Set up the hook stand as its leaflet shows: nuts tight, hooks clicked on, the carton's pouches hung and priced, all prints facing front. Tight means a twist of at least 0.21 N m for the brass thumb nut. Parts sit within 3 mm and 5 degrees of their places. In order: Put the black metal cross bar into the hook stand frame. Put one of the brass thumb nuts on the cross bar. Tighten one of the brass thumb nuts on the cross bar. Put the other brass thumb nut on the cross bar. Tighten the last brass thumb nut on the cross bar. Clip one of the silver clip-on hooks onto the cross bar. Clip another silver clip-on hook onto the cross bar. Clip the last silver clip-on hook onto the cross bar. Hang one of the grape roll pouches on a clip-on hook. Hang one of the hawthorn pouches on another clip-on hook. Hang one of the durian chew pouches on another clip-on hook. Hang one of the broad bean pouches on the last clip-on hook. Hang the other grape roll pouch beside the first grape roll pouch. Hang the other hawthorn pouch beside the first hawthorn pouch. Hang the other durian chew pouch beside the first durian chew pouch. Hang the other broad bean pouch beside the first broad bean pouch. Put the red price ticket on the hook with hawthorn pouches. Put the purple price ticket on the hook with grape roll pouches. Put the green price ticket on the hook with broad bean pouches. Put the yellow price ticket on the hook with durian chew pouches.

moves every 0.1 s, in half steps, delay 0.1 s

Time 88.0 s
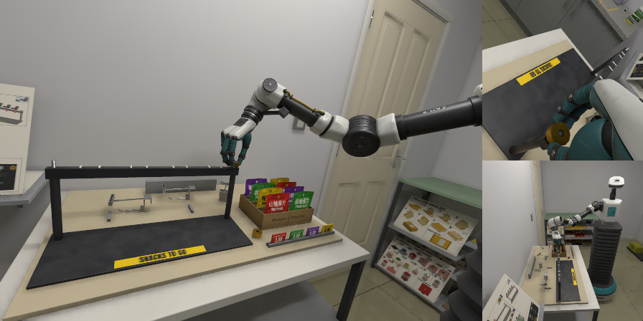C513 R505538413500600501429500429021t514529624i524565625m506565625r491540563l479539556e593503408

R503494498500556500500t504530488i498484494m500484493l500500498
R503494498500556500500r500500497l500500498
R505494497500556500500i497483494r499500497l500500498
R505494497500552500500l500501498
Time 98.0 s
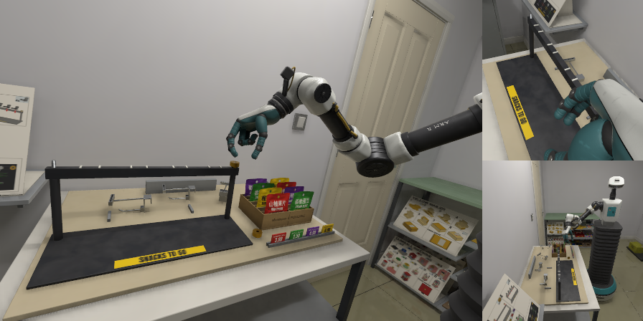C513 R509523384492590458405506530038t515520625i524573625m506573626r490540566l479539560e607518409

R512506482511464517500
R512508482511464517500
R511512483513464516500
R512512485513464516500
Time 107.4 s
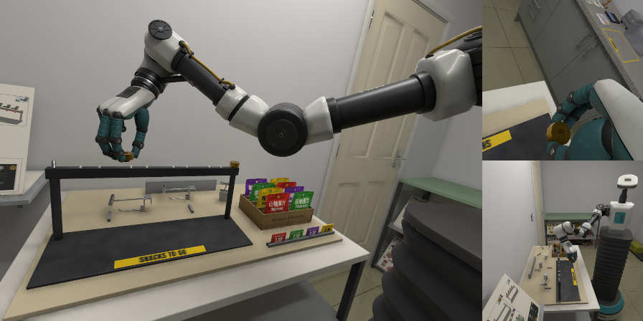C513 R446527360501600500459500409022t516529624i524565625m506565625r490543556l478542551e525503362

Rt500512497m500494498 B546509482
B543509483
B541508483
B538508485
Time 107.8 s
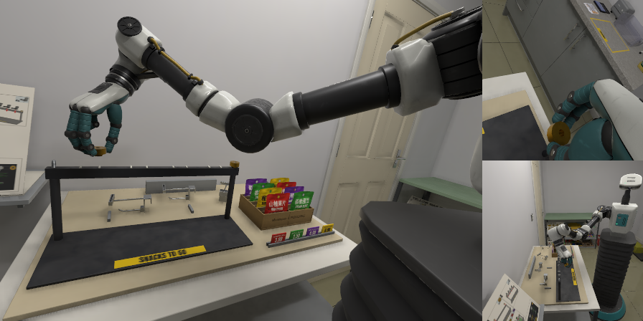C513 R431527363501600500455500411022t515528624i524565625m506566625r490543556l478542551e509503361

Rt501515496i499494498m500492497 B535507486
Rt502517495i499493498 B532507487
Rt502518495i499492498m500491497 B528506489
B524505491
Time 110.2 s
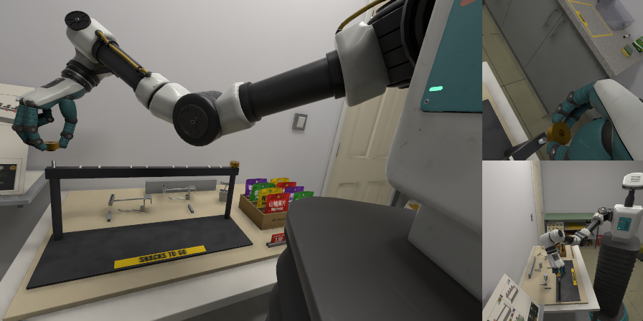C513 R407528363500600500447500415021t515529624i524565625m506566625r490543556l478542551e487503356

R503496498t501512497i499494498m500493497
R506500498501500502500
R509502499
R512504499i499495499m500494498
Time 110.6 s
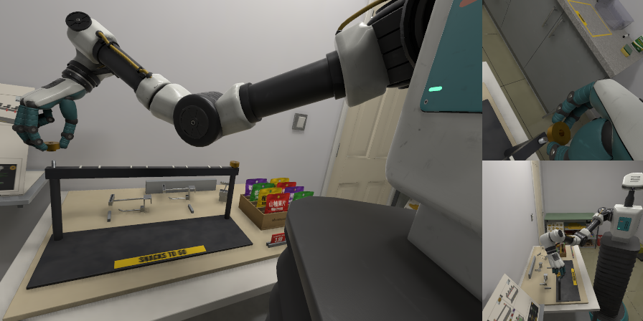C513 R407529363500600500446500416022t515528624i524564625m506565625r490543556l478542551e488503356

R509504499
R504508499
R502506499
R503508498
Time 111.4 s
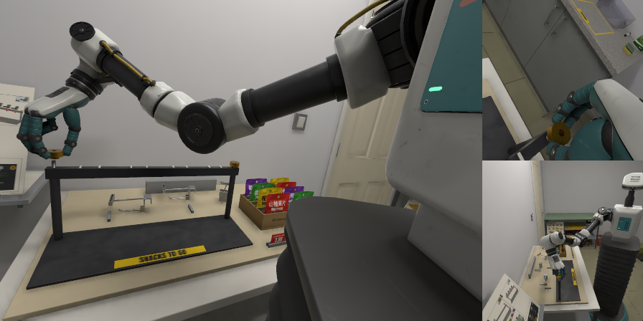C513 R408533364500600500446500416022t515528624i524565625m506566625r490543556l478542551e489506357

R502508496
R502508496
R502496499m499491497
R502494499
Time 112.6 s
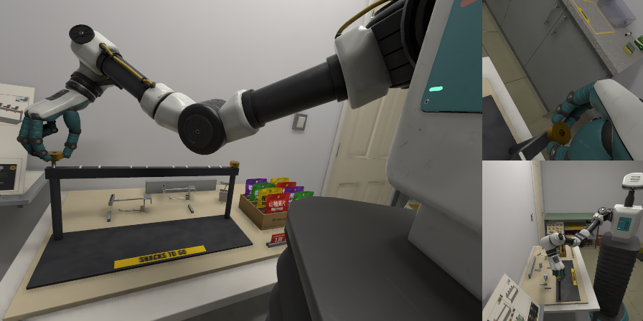C513 R409534364500600500446500416021t515529624i524564625m506565625r490543556l478542551e490506357

R502496499
hold
hold
R502496496
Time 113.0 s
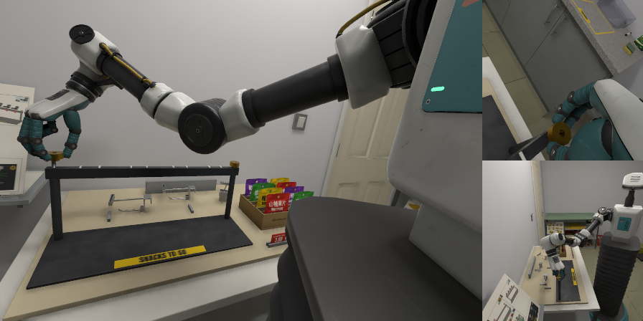C513 R408534364500600500446500416021t515529624i524564625m506565625r490543556l478542551e489506357

hold
hold
R503494498
R503490498
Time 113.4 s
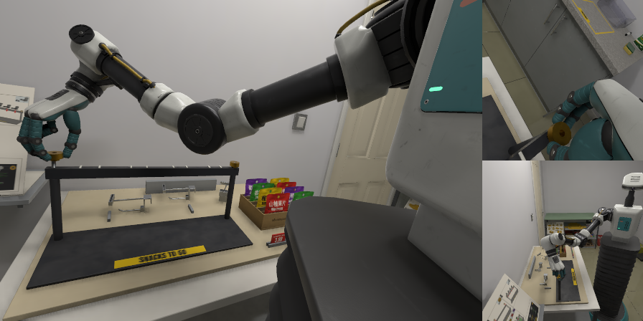C513 R408534364500600500446500416021t515529624i524564625m506565625r490543556l478542551e489506357

hold
R502492496
hold
hold
R503496498
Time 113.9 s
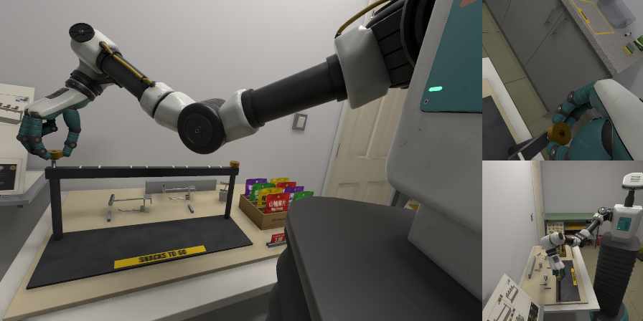C513 R408533364500600500446500416021t515529624i524564625m506565625r490543556l478542551e489506357

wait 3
R504496499
hold
hold
Rt501518495
hold
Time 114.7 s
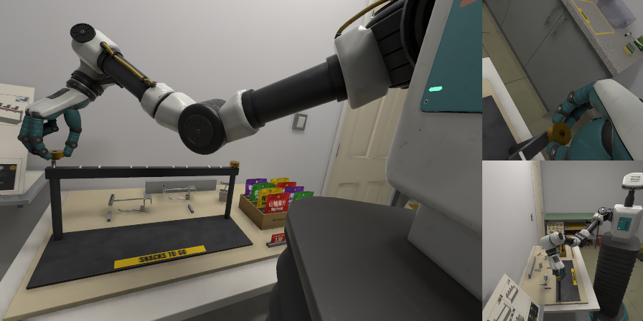C513 R409533364500600500446500416021t515529624i524564625m506565625r490543556l478542551e490506357

R501498497
R499502496
R500506493
R501508494
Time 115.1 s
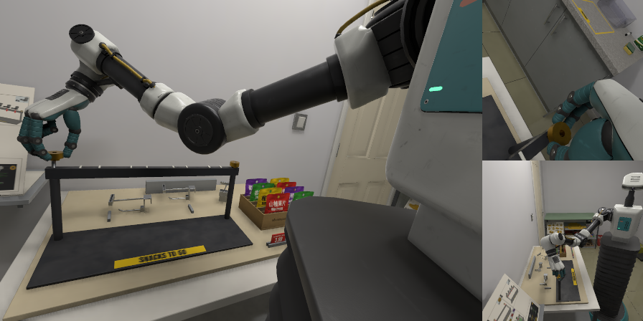C513 R408534364500600500446500416021t515529624i524564625m506565625r490543556l478542551e489506357

R502508496
R502494496
hold
R501496497
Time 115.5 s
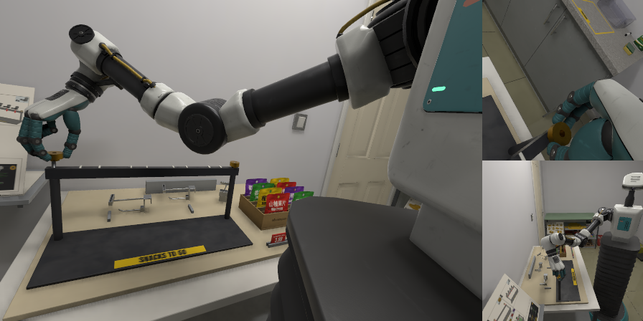C513 R408534363499600500446500416021t515528624i524564625m506565624r490543556l478542551e489506357

hold
hold
hold
R503496498
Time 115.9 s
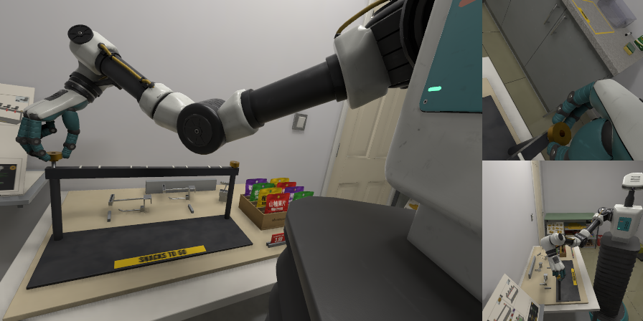C513 R408534363500600500446500416021t515528624i524564625m506565625r490543556l478542551e489506356

R503500498
R502502496
R502504496
R503502498
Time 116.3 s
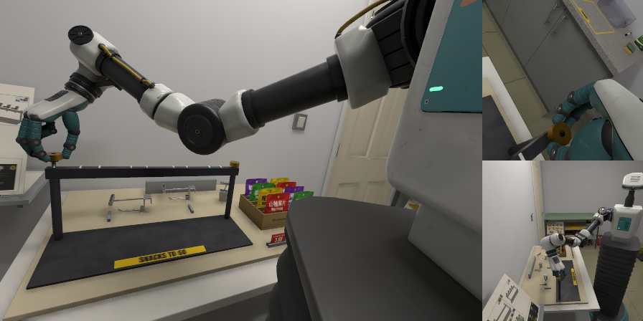C513 R408535363500600500446500416021t515529624i524564625m506565625r490543556l478542551e489506356

hold
R503496498
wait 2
R503498498
R503502498
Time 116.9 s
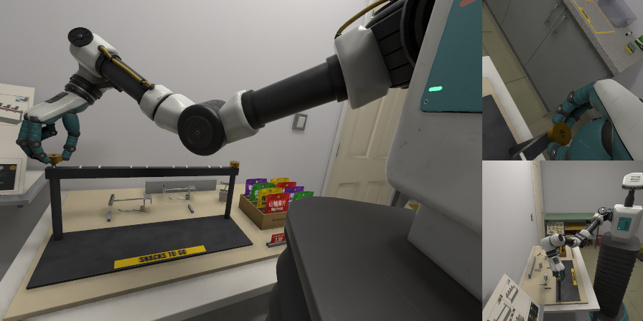C513 R408535363500600500446500416021t515529624i524564625m506565625r490543556l478542551e490507356

R504504499
R504504499500506500500
R504500499500528500500
R504498499500554500500
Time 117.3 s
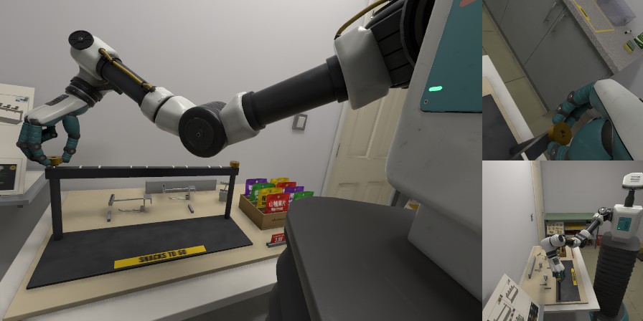C513 R408537363500600500444500417021t515529624i524564625m506566625r490543556l478542551e490508357

R504496499500584500500
R503496501502604499500
R503496501503614501500
R503496501503620501500
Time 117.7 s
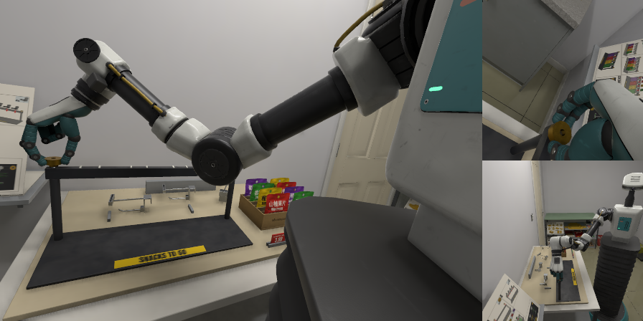C513 R408537363500600500407500464021t515530624i524565625m506567625r490543556l478542551e498519354

R504496502501620502500
R504496502502620499500
R504496502502620499500
R505494504503620498500
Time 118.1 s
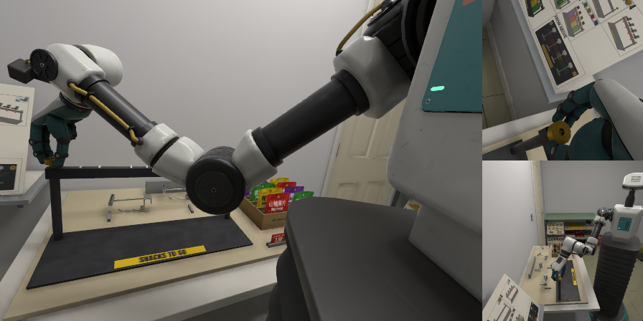C513 R408537363500600499410500544021t516530624i524565625m506567625r490543556l478542551e499526337

R507494503503620498500
R507494503503618498500
R507494503503610498500t498516495
R507494503502602499500
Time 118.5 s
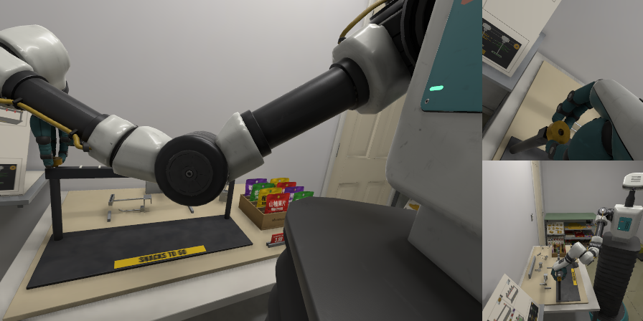C513 R408537363500600499471501596021t518529624i524565625m506565625r490543556l478542551e491518326

R508494502502590499500
R508494502502578499500
R510494501501558497500
R510494501501532497500
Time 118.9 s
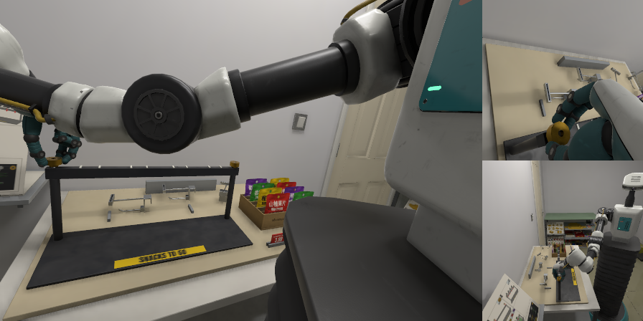C513 R407537363500600500529500596021t517528624i524564625m506564625r490543556l478542551e481501325

hold
hold
hold
R506494498500500500500t498518494i499493498m500493497
hold
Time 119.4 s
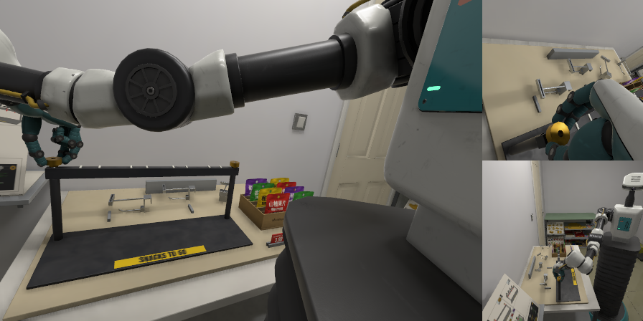C513 R407537363500600500537500593021t517528624i524563625m506564625r490543556l478542551e478495325

hold
hold
R506496498502476499500t498513496i499496499m500495498
R509494499502448499500t499504500i500499500m500498500
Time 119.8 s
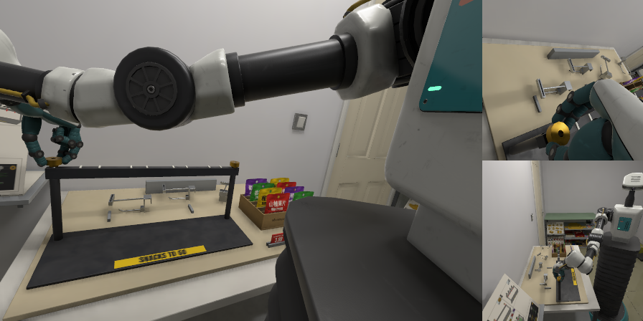C513 R407537363500600499536501593021t516528624i524563625m506564625r490543556l478542551e478494325

R512494499502424499500t500499500i500501500m500501500
R509496499502412499500t500497500i500503500m500503500
R506496498502402499500t499496500i500504500m500505500
R504496499500392500500t499497500m500504500
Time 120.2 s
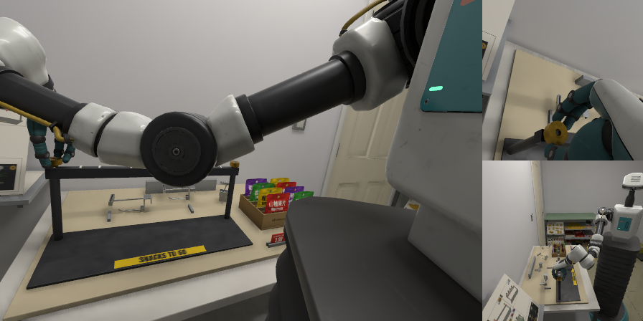C513 R408537364501600500484500599027t517525625i524567625m506566625r490543556l478542551e486512325

R502496499500386500500
R501498497500382500500
R501496497500382500500
R503496498501384502500
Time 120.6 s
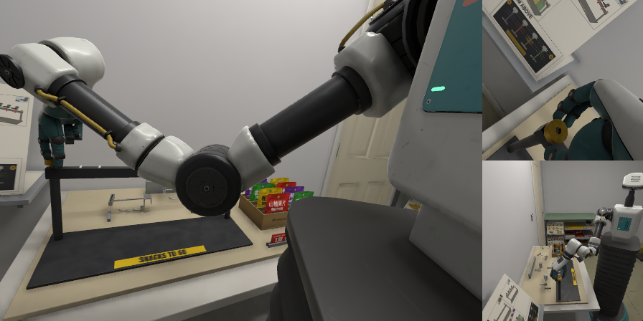C513 R408537364501600501418501557032t516522625i525569625m506569625r490543556l478542551e496524331

R503496498499384503500
R502496496498382501500
R502494496497382499500
R502494499497382499500i499499499
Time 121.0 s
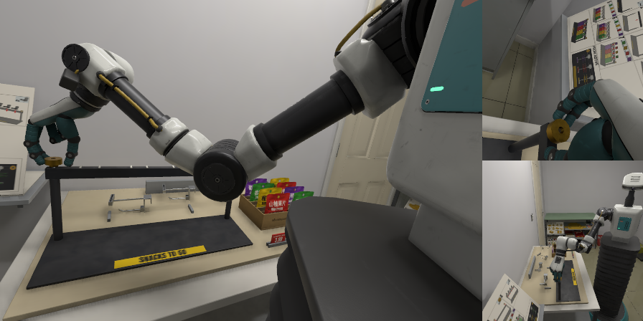C513 R408537364500600502402500479032t516522625i525570625m506570625r490543556l478542551e500524347

R503496498497390499500t499507500i499500500r500497510l501497509
R503494498498408501500m500501500
R502494496498448501500t499506500i500502501
R503494498500506500500t500504499i500498500m500498500
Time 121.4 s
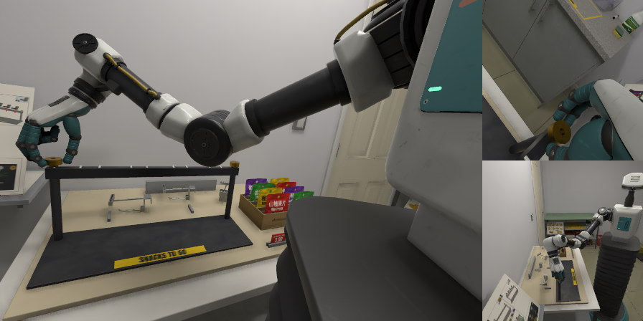C513 R408537364499600501439500421027t515528625i524570625m506570625r490540565l479538559e493512356

R505496497499558498500t501515495i499492498m500491498r500500499l500501499
R505498497500594500500t503527489i498486496m499486495r500500497l501500497
R502496496500610500500t504531487i498484495m499484494l501500497
R501496497500614500500t504529488r500500497l501501497
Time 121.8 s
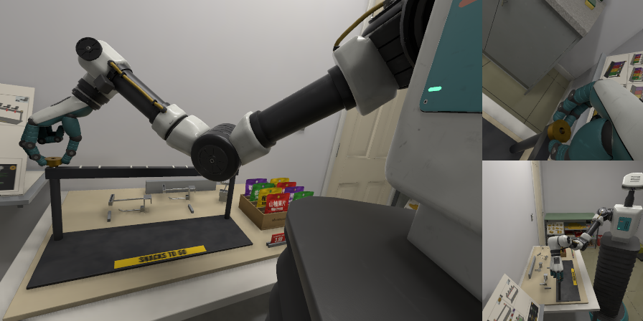C513 R409537364500600500411500454021t515532623i524568625m506568625r490540564l479539558e497518355

R499496498500616500500m500484494r500500497l501500497
R500496500502618499500l500500498
R501496502502620499500t503528488i498486496r500500497l500500498
R502496503502618499500t503527489i498487496m499486495l500500498
